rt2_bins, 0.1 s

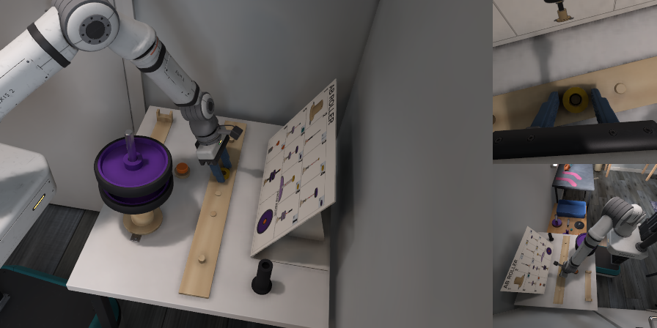R 517 426 24, 35 -2 -94, -4 -100 0, 48. Camera 729 -376 952, -13 67 -73, 96 26 7

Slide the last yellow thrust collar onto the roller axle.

0 128 128 128 128 128 128 236
